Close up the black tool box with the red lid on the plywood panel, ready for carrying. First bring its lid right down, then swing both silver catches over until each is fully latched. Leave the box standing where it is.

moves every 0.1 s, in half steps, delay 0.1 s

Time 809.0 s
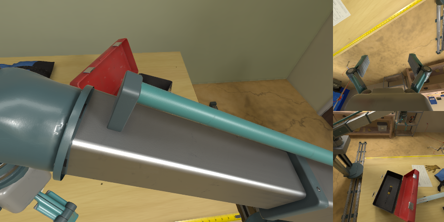C548 R452579272494599490595503467096e478532277

hold
B500499496
B500497485
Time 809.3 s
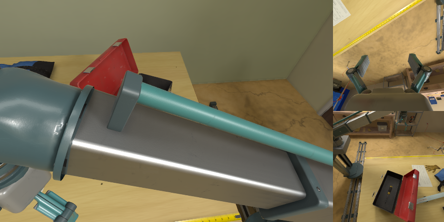C548 R452579272494599491594503467096e478532277

B500494470
B500490456
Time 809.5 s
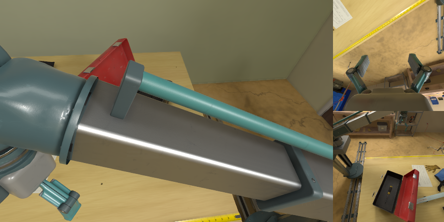C548 R452579282494599491593503464096e478532286

B501488444
B501486434
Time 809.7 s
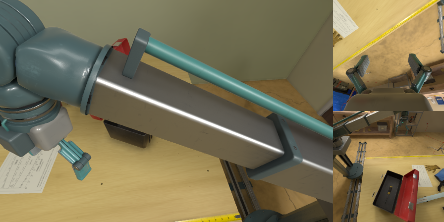C548 R452579303493599491590503456096e479532305

B501485428
B503485426
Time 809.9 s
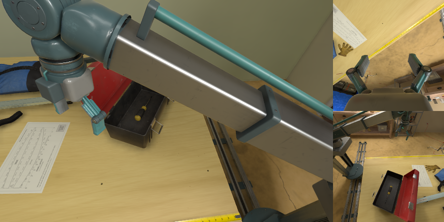C548 R456579330492599492585503447096e483532329

B504486426
B504487430
